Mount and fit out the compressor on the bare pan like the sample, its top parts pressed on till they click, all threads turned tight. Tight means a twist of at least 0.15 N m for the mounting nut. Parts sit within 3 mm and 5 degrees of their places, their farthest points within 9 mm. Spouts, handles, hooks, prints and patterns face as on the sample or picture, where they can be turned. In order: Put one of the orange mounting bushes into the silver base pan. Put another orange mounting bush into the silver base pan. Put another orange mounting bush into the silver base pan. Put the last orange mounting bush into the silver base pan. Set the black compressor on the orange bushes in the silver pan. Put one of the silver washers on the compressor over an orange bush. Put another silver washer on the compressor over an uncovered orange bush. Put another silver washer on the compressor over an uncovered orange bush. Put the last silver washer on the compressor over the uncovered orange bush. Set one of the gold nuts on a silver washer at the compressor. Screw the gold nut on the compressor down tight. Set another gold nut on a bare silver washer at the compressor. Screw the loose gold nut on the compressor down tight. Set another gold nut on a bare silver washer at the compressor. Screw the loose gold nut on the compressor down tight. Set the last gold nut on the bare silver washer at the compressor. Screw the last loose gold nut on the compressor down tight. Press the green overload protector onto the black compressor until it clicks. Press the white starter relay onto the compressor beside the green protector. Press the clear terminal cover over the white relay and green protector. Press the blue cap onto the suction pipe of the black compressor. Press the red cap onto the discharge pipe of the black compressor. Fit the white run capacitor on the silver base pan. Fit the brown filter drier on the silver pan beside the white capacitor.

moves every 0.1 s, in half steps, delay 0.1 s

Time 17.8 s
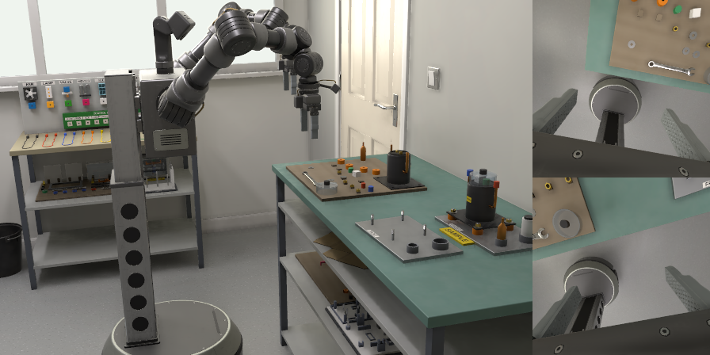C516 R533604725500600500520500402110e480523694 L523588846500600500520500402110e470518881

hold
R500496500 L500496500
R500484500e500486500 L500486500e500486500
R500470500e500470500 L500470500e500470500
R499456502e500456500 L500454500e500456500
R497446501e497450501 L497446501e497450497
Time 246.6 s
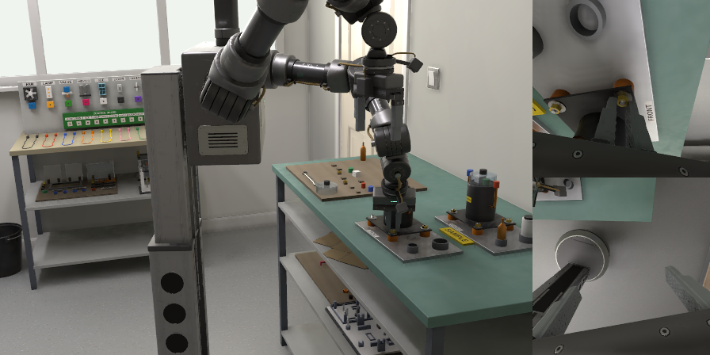C516 R559572571500600500547500412110e519486525 L586657651510594533404500528013e570555675

L503502497499602502497e520502550
L501500498499580502514e517508546
L499500497500548500500
L498500499502516501500
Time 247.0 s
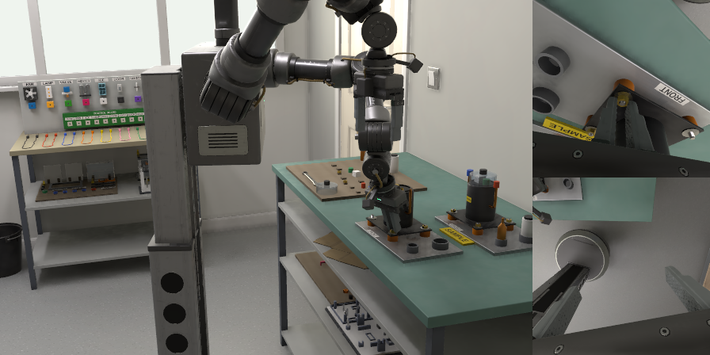C516 R560572571500600500547500412110e518487525 L587657651530594517450500586020e574553684

L500500500500462500500
L497500503500414500500
L496500505500386500500
L493500506502382501500e481516457
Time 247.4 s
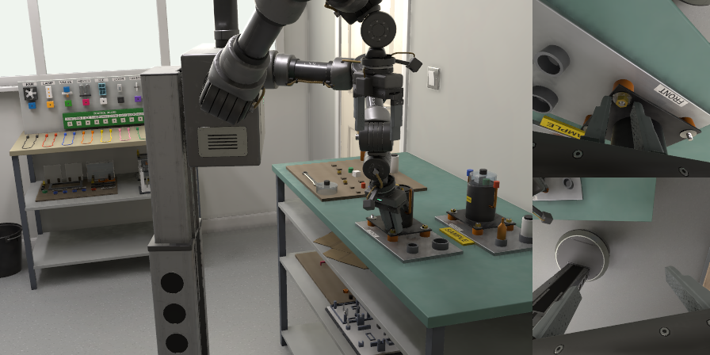C516 R559572571500600500547500412110e518486525 L587657651523594526424500565027e572557680

L494502504500398500500e484498461
L496498500501418498483
L496500500500450500500
L498498499500480500500
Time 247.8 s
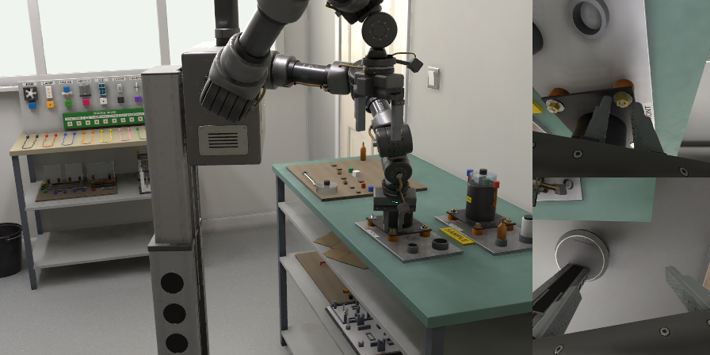C516 R559572571500600500547500412110e518486525 L586657651502594535400500504020e570559674

L499500502
L499500502500500500500
L499500502500500500497
L499500502500500500497
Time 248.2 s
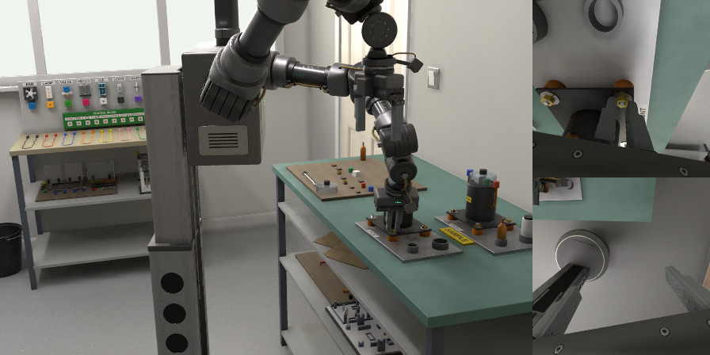C516 R559572571500600500547500412110e518486525 L586657651500594535400500499013e570559674

L499500502500500500497
L499500502500500500506
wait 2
L502500501500546500500
L504500502500592500500
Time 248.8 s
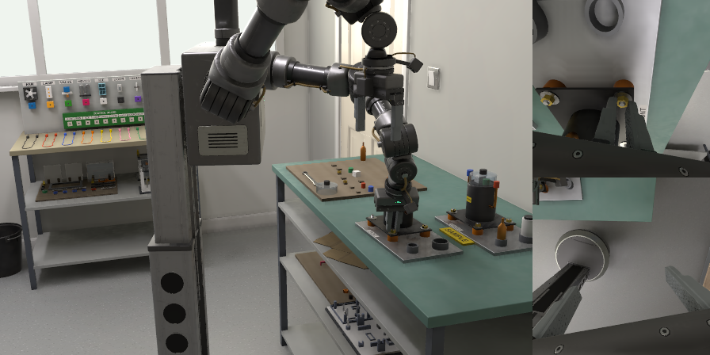C516 R559572571500600500547500412110e518486525 L586657651503594534400500509013e570558675

L506500501499618502500
L504500500501616503500e514476532
L503500499501602503500e517496542
L503500499502580501514
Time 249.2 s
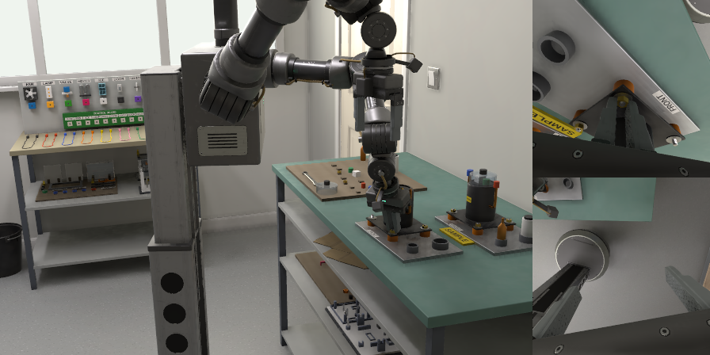C516 R559572571500600500547500412110e518486525 L587657651526594522435500576013e573553681

L500500500500550500500
L500500500500516500500
L498500504501460503500
L498500506501412503500
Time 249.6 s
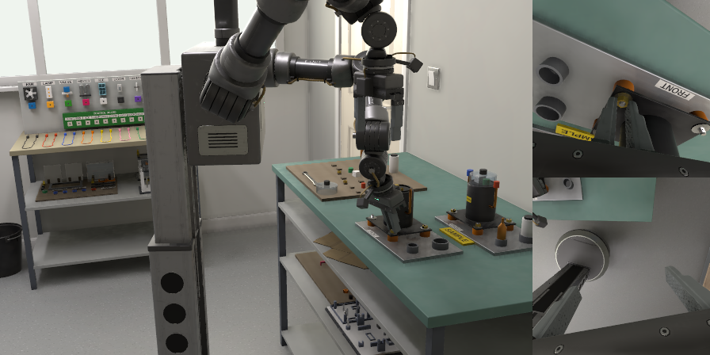C516 R559572571500600500547500412110e518486525 L587657650529594519445500584013e574553683

L495500507500386500500
L493500506501384498500e484522461
L492500503500398500500e486502461
L496498500500418500483
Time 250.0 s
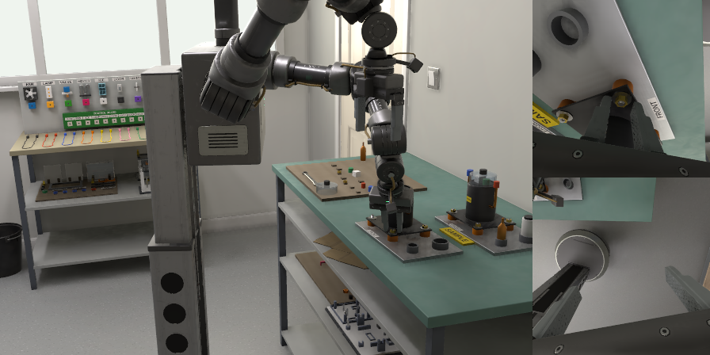C516 R559572571500600500547500412110e518486525 L586658652507594534402500522027e571558676

L498498499500452500500
L498500499500486500500
L502500501500540500500
L504500500500588500500e506468502
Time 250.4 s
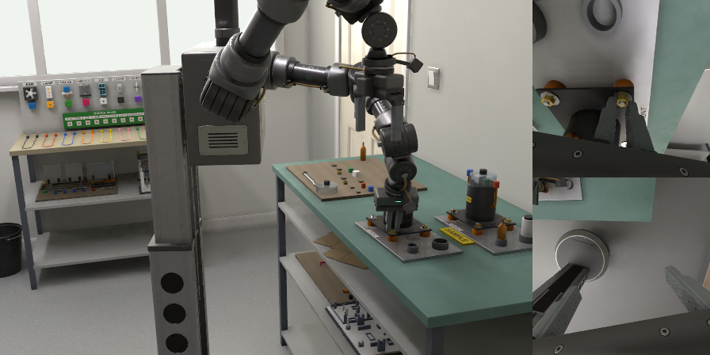C516 R560572571500600500547500412110e519486525 L586657651503594534401500510013e570558675

L505500498500614500500e509464519
L503500497500618500497e514474532
L502500496499602502497e518494545
L502500496501582503514
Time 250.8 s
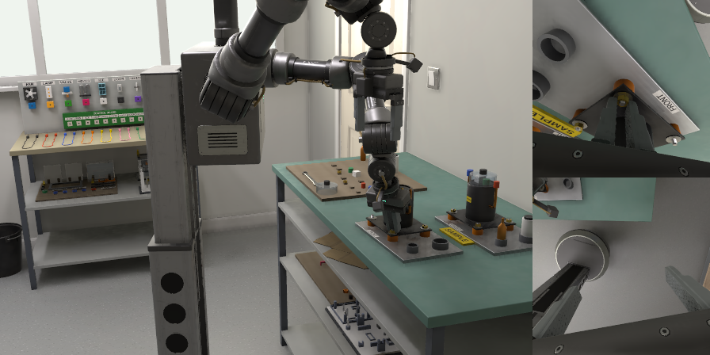C516 R559572571500600500547500412110e519486525 L587657651527594522435500576013e573553681

L499500497501550503500
L498500499500516500500
L497500501500460500500
L498500504500414500500
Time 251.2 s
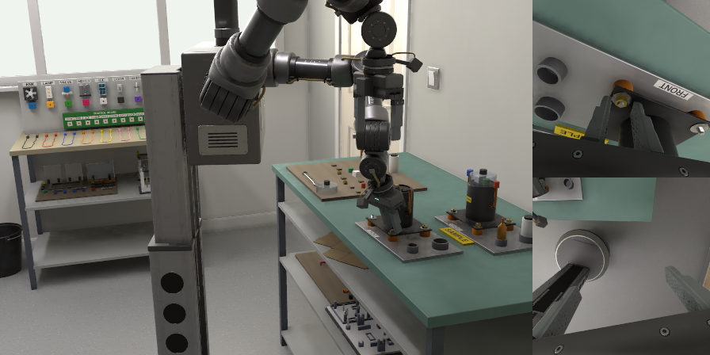C516 R559572571500600500547500412110e519486525 L587657651529594519445500583027e574553683

L496500505500386500500
L494500504500384500500e484520465
L492500503500398500500e486504461
L496498500501420498483
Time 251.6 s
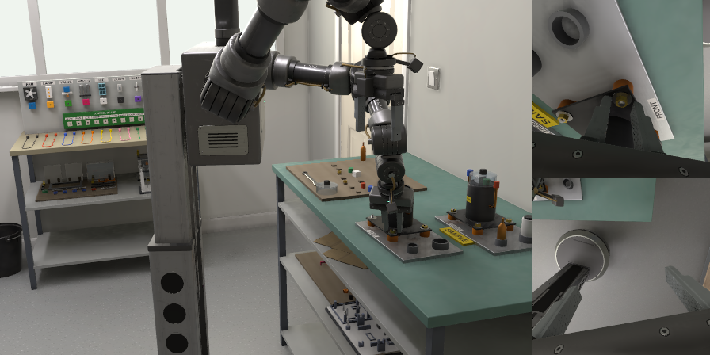C516 R560572571500600500547500412110e519486525 L586658651507594534403500522027e571558676

L498498499501450498500
L498500499500486500500
L504500502500540500500
L504500502499588502500e508464508
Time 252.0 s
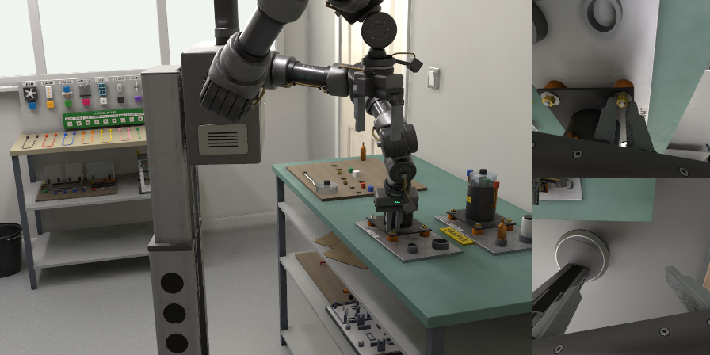C516 R560572571500600500547500412110e519486525 L586657651504594534401500511013e570558675

L504502500499614502500e511464520
L504500500500616500497e515476530
L503500497502602501497e517494546
L503500499502582501514
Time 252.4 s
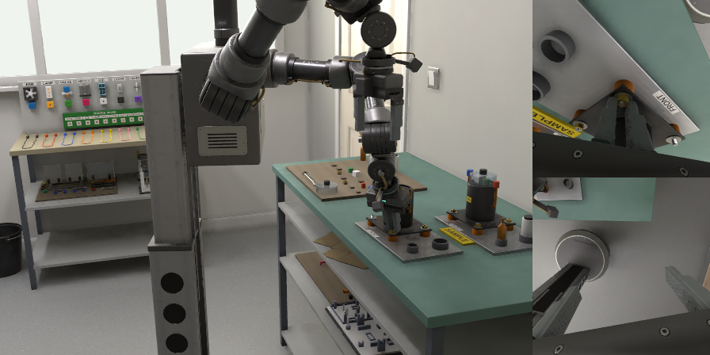C516 R559572571500600500547500412110e518486525 L587657651527594522435500576013e573553680

L500500500501550503500
L500500500500514500500
L500500500500460500500
L497500503500414500500
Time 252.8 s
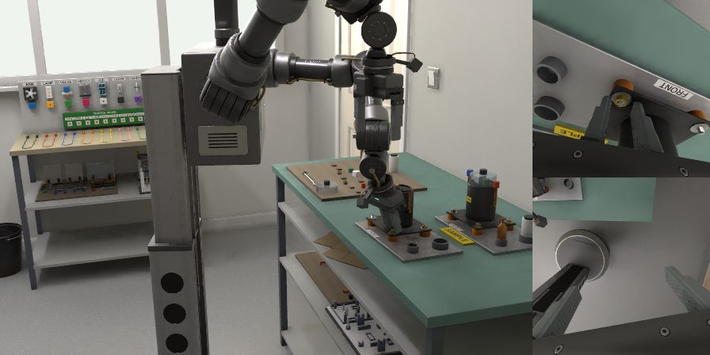C516 R559572571500600500547500412110e518486525 L587657651529594519445500583027e574553683

L494500504500386500500
L494500504500382500500e484520461
L494500504500398500500e486500461
L496498500500420500483
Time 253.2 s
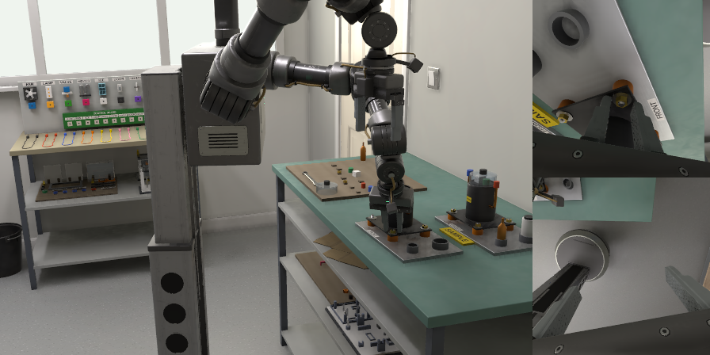C516 R560572571500600500547500412110e518486525 L586658651507594534402500522027e571557676

L496500500500452500500
L497500501500478500500
hold
L499500502
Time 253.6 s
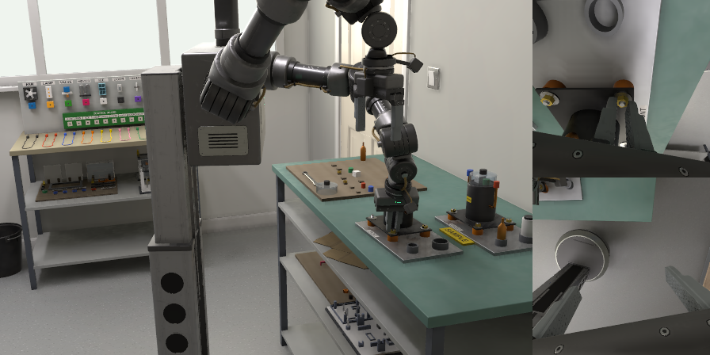C516 R560572571500600500547500412110e518486525 L586657651500594534400500499013e570559675

L499500502500500500497
L499500502500500500497
L499500502502500501497
L499500502502502501506
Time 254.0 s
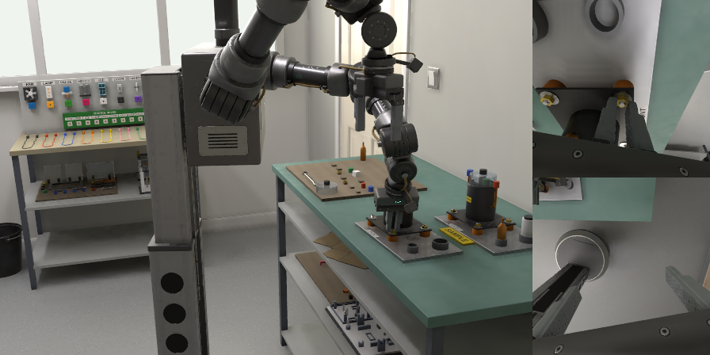C516 R559572571500600500547500412110e518486525 L586657651500594534400500499013e570559675

hold
hold
L502500501500546500500
L504500502500590500500e506466507
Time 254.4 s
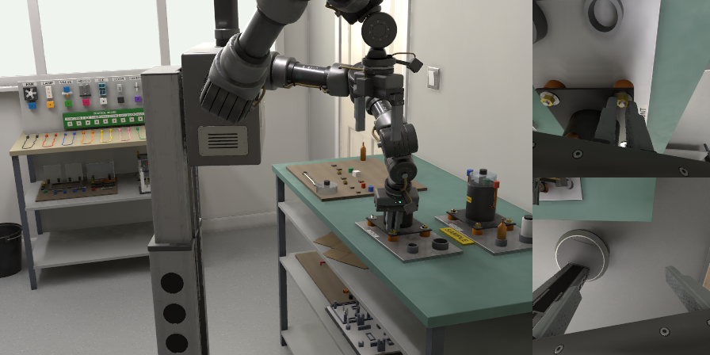C516 R559572571500600500547500412110e518486525 L586657651503594535400500509013e570558675

L506502501499618502500e512466518
L504500500499616502500e516476533
L503500499501602503500e518498545
L503500499501582503514
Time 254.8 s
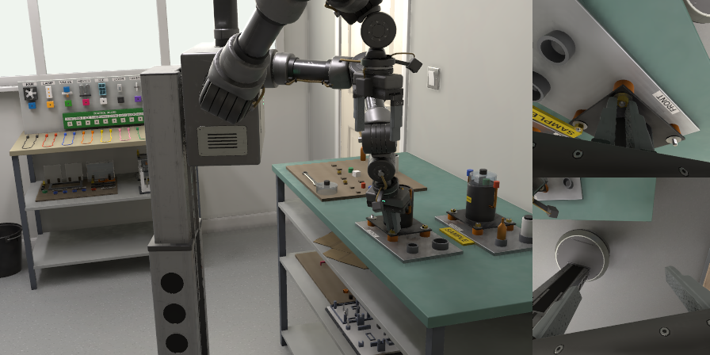C516 R559572571500600500547500412110e518486525 L587658651527594522436500576013e573553681

L500500500501548503500
L500500500500514500500
L499500502500460500500
L498500504500414500500
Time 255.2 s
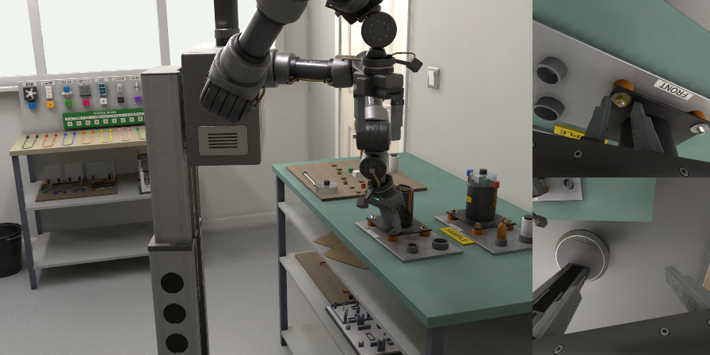C516 R559572571500600500547500412110e518486525 L587657651529594519445500584027e574553683

L496500505500386500500
L494500504502384501500e482520460
L493500501502398501500e482500455
L496498500501420498473
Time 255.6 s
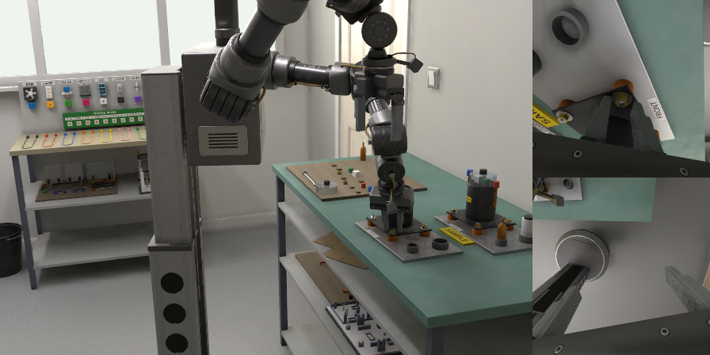C516 R560572571500600500547500412110e518486525 L586658651507594534403499523027e571558676

L496500500501450498500
L497500501500478500500
hold
L499500502500500500500
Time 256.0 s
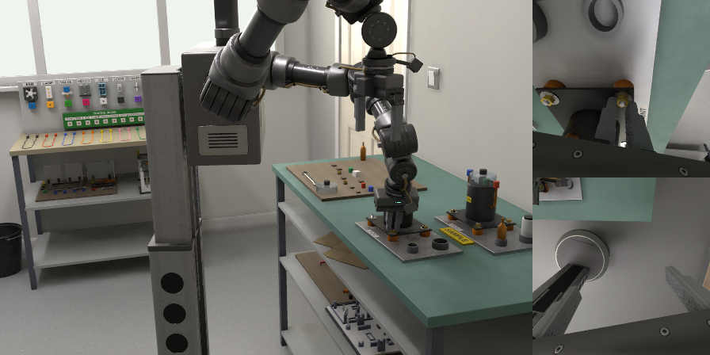C516 R560572571500600500547500412110e518486525 L586658651500594535400500500012e570559674

hold
hold
hold
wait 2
L500500500500522500500
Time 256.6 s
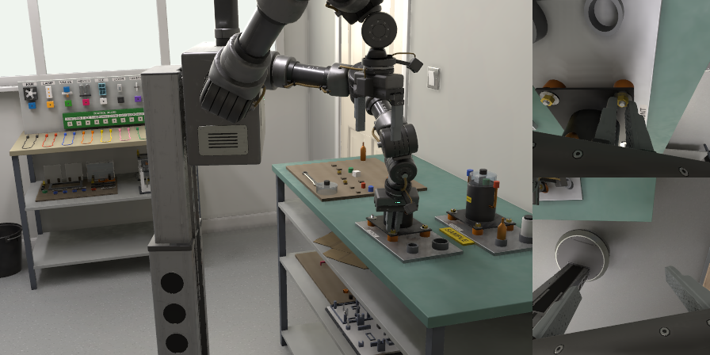C516 R559572571500600500547500412110e518486525 L586658651500594535400500500012e570559674

L502500501500542500500
L502500501500554500500e503478503
L502500501499554502500
L502500501499552502500
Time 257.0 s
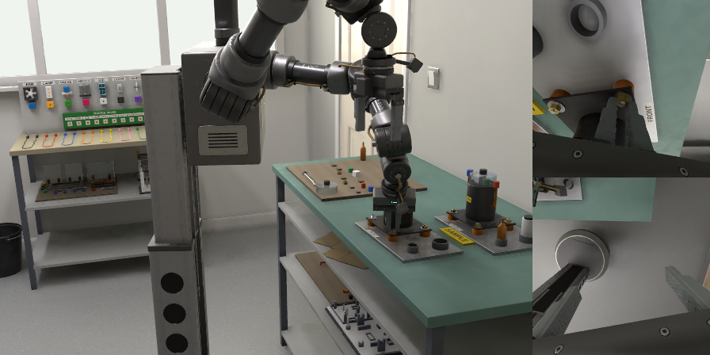C516 R559572571500600500547500412110e519486525 L586658651510594534404500527012e571555675

L502500501499552502500
L500500500500550500500e506490516
L500500500500550500500
L500500500502550501500e508502521
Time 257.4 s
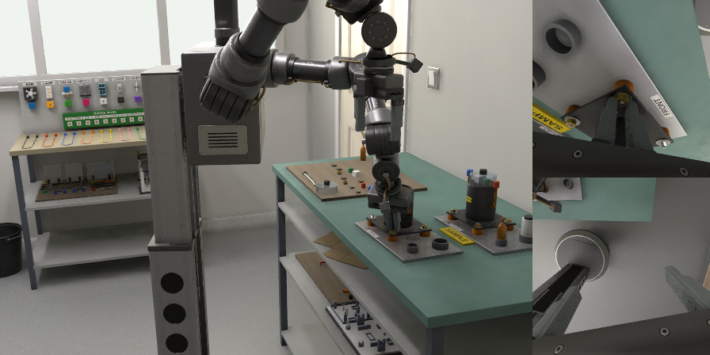C516 R559572571500600500547500412110e519486525 L587658651521594528419500559012e572553678

L500500500501552503500e512508533
L501500498501552503500
L500500500499548502514
L500500500500532500500
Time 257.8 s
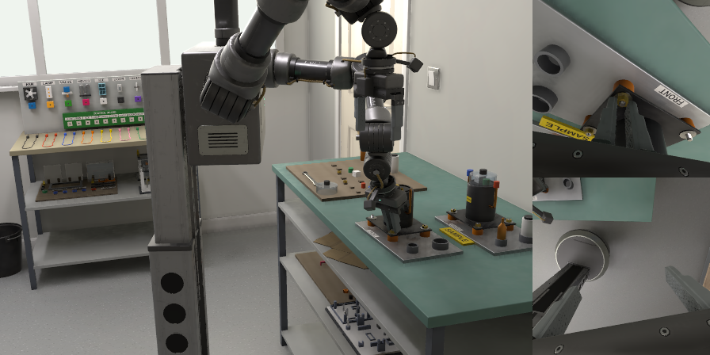C516 R559572571500600500547500412110e519486525 L587658650529594519445500583012e574553683

L499500502502508501500
L499500502502460501500
L497500503500414500500
L494500504500388500500
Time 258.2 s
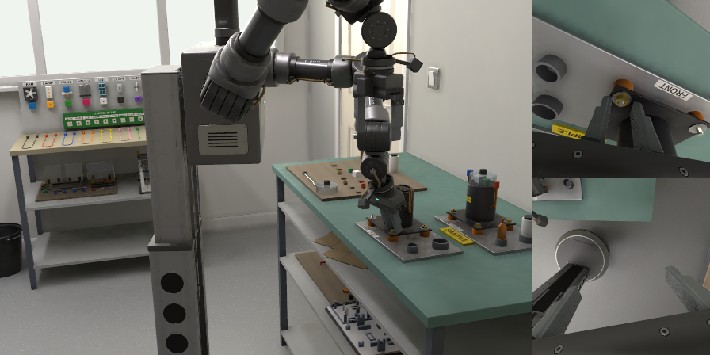C516 R559572571500600500547500412110e519486525 L587658651527594522438499578026e573556681

L494500504500384500500e485522463
L495500502500398500500e486502461
L496498500501418498474
L496498500501450498500e493498486
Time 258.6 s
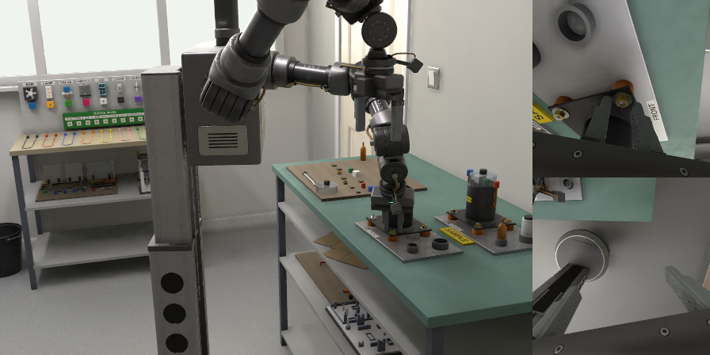C516 R559572571500600500547500412110e518486525 L586658651505594534401500515026e570558675

L497500501500482500500
L502500501500516500500
L502500501500542500500
L502500501500552500500
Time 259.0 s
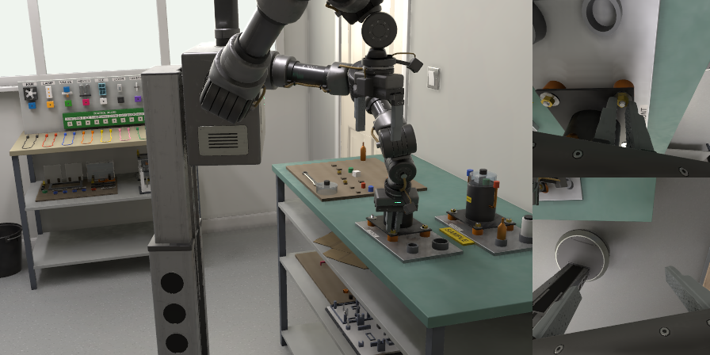C516 R559572571500600500547500412110e518486525 L586658651503594535400500508012e570557674

L502500501499550502500
L500500500500500500500
hold
hold
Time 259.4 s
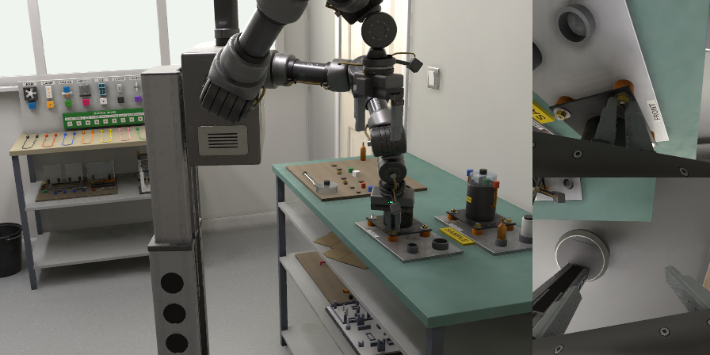C516 R559572571500600500547500412110e518486525 L586658651508594534403500524012e570556675

hold
hold
L500500500500500500500
L500500500500510500500
L501500498500518500500
